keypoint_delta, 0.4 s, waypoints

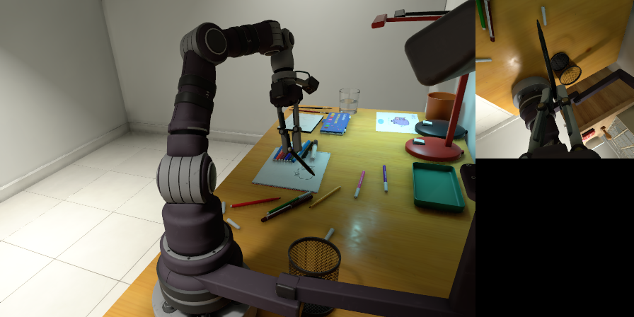R 82 250 552, 5 87 -49, 86 -29 -42, 7. Camera 471, -3 44 90, 100 7 0

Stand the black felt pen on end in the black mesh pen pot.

R532505412455432426453445439
